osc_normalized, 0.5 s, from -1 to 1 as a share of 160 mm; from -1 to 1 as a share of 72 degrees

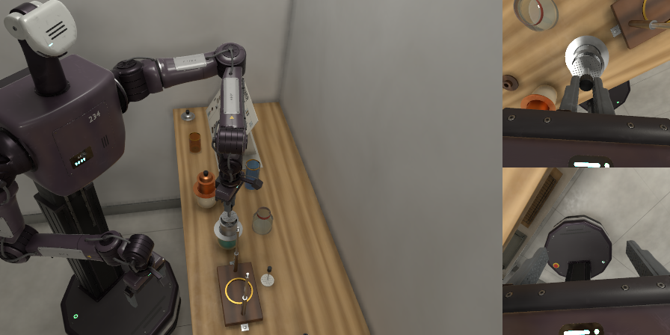R 365 -91 101, 0 0 -100, 0 -100 0, 110. L 430 234 210, 0 0 -100, 14 -99 0, 18. Base. Camera 868 -423 1211, -34 61 -72, 84 55 6

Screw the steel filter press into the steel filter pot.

[-0.001, 0.002, 0.001, 0.000, 0.000, 0.000, -1.00, -0.001, -0.006, -0.099, 0.000, 0.000, 0.000, 0.99, 0.000, 0.000, 0.000]
